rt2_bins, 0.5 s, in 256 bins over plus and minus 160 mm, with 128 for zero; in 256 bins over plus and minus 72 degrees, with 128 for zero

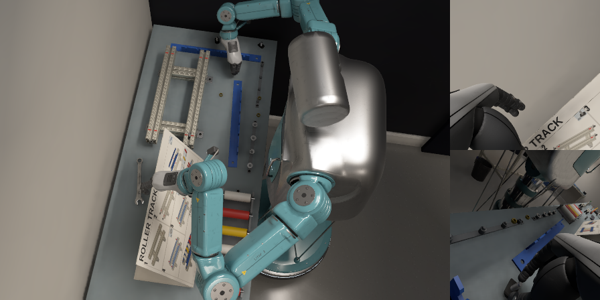R 311 -412 809, 0 0 -100, -33 94 0, 8, tips 15 30 124, 15 64 126, 7 43 74. L 419 236 1142, 0 0 -100, -100 0 0, 96, tips 15 12 123, 21 -106 124, 4 -106 125. Base. Camera 262 657 2365, 2 -42 -91, -99 -14 4

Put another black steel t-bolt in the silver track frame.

0 128 128 128 128 128 128 255 128 135 129 129 120 128 128 128 128 128 128 128 128 128 128 0 128 128 128 128 128 128 128 128 128 128 128 128
